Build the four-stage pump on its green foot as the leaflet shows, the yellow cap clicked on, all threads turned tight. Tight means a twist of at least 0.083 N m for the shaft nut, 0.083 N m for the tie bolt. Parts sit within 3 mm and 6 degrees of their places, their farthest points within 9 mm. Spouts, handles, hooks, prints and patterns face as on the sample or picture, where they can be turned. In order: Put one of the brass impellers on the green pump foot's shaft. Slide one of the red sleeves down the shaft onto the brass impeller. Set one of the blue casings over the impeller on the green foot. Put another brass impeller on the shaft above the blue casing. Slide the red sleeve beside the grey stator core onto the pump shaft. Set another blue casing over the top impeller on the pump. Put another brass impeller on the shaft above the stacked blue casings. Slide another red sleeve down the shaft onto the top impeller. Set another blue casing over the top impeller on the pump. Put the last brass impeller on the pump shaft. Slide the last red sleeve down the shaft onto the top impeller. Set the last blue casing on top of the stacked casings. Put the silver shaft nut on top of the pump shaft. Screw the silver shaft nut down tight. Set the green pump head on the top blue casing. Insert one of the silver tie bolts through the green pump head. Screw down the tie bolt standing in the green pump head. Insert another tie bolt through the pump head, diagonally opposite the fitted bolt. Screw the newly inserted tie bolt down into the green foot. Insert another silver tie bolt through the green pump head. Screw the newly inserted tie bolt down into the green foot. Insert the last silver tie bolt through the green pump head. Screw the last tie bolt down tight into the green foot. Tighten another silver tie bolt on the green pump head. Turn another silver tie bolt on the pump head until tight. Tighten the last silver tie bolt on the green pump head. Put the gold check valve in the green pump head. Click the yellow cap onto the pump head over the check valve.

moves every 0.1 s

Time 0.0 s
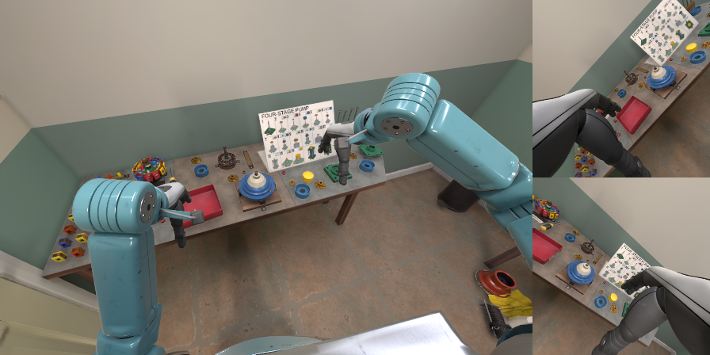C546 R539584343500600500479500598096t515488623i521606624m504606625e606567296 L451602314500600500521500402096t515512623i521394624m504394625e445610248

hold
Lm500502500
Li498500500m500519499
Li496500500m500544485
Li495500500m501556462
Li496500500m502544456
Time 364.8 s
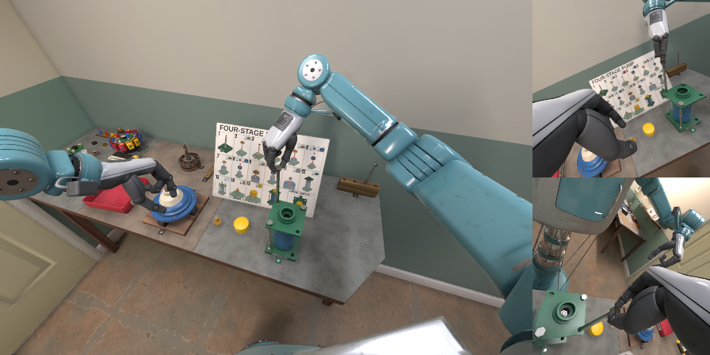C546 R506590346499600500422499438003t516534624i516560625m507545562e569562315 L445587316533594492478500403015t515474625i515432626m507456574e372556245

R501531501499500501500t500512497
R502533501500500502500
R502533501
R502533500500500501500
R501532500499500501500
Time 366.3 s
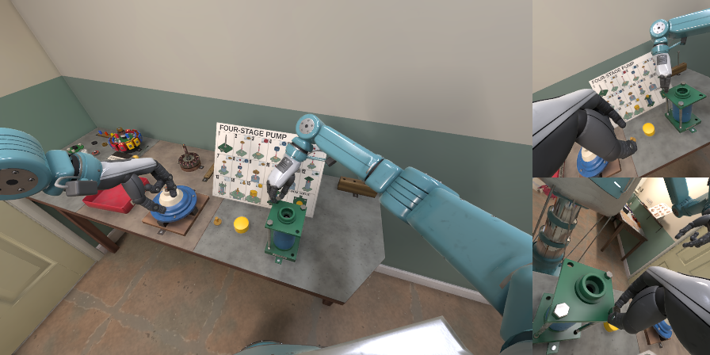C546 R508622347494600498422495438003t516534624i516560625m507545562e569575309 L445587316533594493478500403015t515474625i515432626m507456574e372556245

hold
hold
R499500500
R499500499500500499500
hold
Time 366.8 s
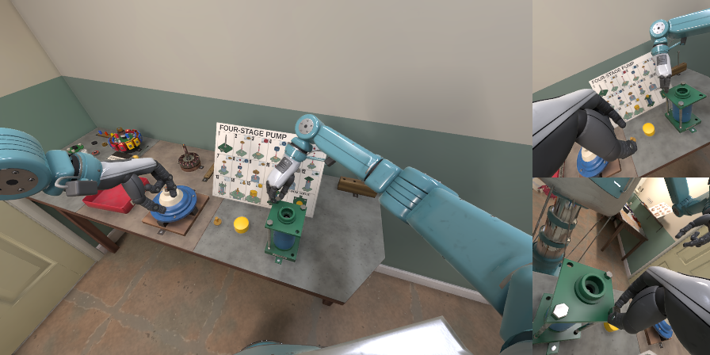C546 R507622346495600498422495438003t516534624i516560625m507545562e569575309 L445587316533594492478500403015t515474625i515432626m507456574e372556245

hold
hold
hold
R500500500501500499500
R500500500501500498500
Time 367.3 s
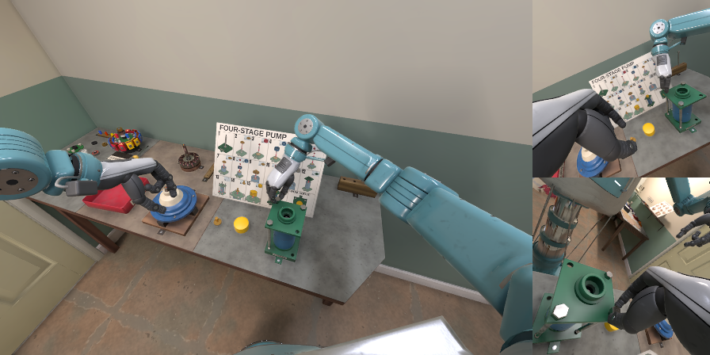C546 R508622346496600499422496438003t516534624i516560625m507545562e569575309 L445587316533594492478500403015t515474625i515432626m507456574e372556245

hold
R499499500500500499500
R499500500500500499500
hold
hold
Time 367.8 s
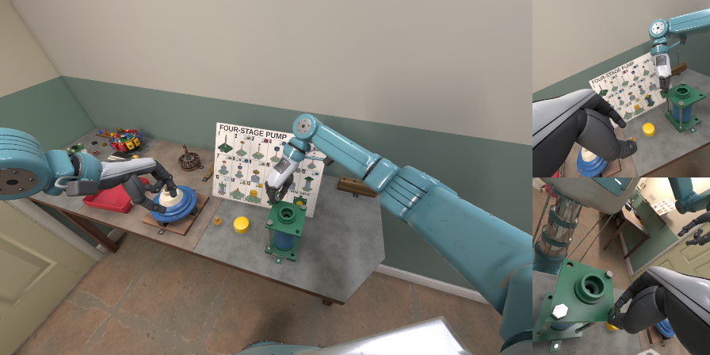C546 R507622346498600499422498438003t516534624i516560625m507545562e568575310 L445587316533594492478500403015t515474625i515432626m507456574e372556245

hold
R500499500
hold
hold
hold
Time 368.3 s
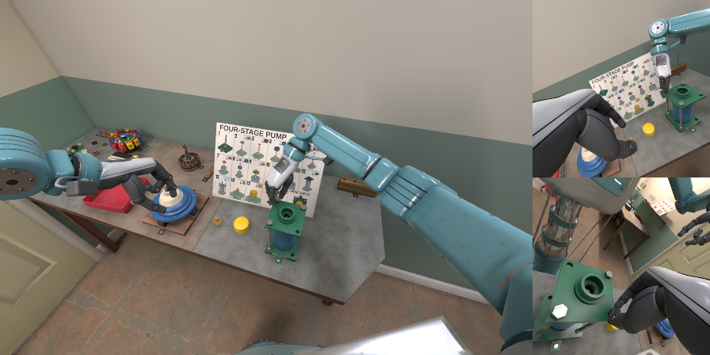C546 R507622346498600499422498438003t516534624i516560625m507545562e568575310 L445587316533594492478500403015t515474625i515432626m507456574e372556245

R500500499
hold
hold
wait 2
R500501500
R500503500
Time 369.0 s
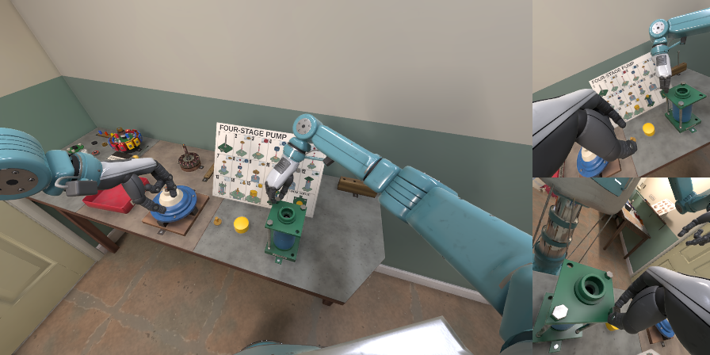C546 R507622346498600499422498438003t516534624i516560625m507545562e568575310 L445587316533594492478500403015t515474625i515432626m507456574e372556245

R499504500
R499504500
R500504500
R500500500
hold
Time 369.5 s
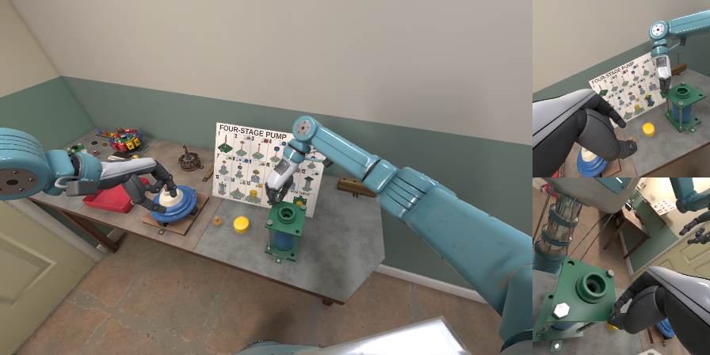C546 R507624346498600499422498438004t516534625i516560625m507545562e568575309 L445587316533594492478500403015t515474625i515432626m507456574e372556245

hold
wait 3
R499500499501507499500
R499501499501515498500
R500501499501522498500
R500501500500527499500
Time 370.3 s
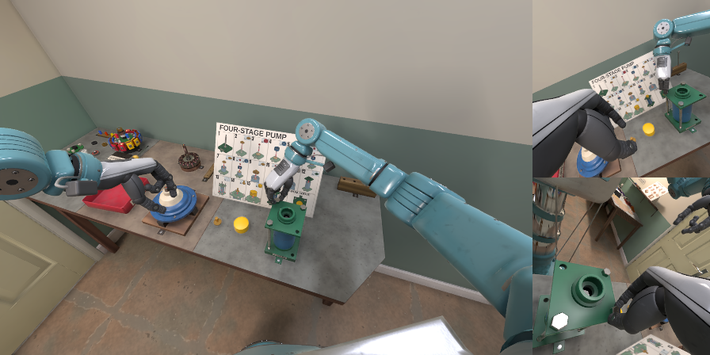C546 R507624346500600501411501454004t515533625i516560625m507545562e573577307 L445587316533594492478500403015t515474625i515432626m507456574e372556245

R500501500500535500500
R500501500500542500500
R500501500500539501500
R500501500500530501500t500510497i501492498
R500500500500517501500t500503499i500497499
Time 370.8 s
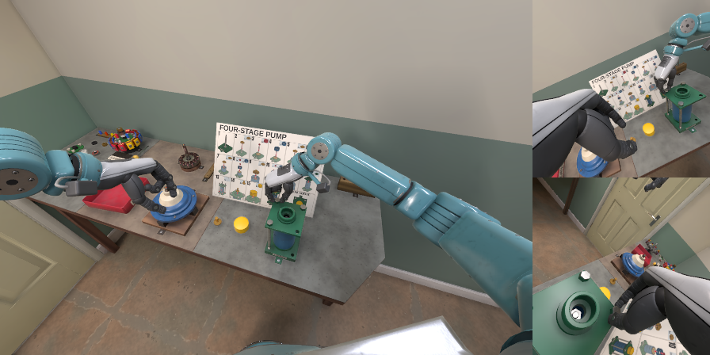C546 R507624346500600501401500515004t515533625i516560625m507545562e585583300 L445587316533594492478500403015t515474625i515432626m507456574e372556246

Rt500499500i500501500
R500501500t501499500i500501500
Rt501498500i500502500
Rt501498500i500502500
R500500500t501494500i500506500m500500502
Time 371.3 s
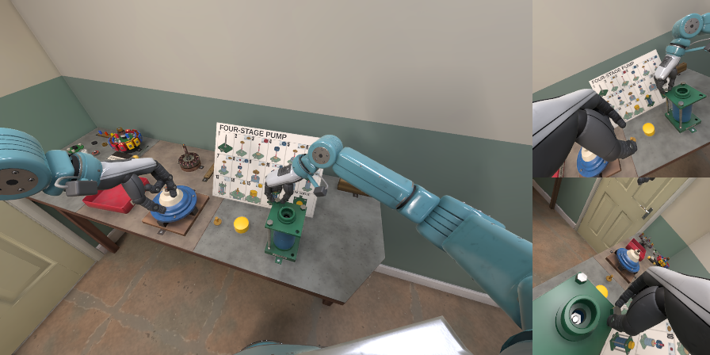C546 R507624346500600500402500521008t515530625i516562625m507545562e586583299 L445587316533594492478500403015t515474625i515432626m507456574e372556245

Rt500489500i500511500
Rt500485500i500516500m500500505
Rt500483500i500518500m500500506
Rt500482500i500519500m499500506
Rt500482500i500518500m499500506
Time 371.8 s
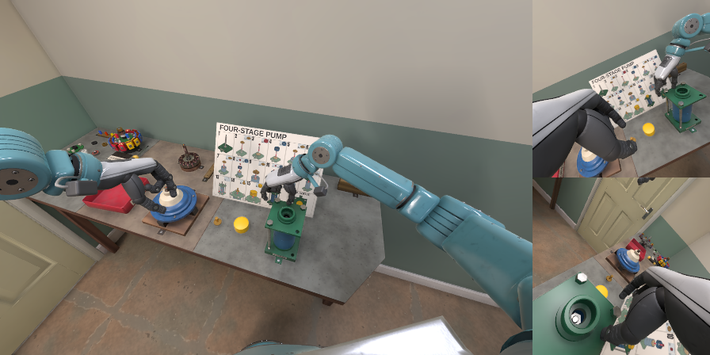C546 R507624346500600500402500520042t515509625i515586626m506545570e586583299 L445587316533594492478500403015t515474625i515432626m507456574e372556245

Rt500484500i500515500m500499505
hold
hold
Rm500500501
R499500500
R495500501
